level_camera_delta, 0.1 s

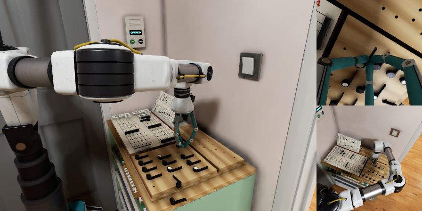R 77 405 651, 0 100 0, 41 0 -91, 0, tips 0 -7 199, 4 4 199, -4 3 199. Base. Camera 1249, -2 34 94, 100 5 0

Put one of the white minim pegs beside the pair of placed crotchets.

R500500500500500500512t500515494i485487492m516487492 B500500500
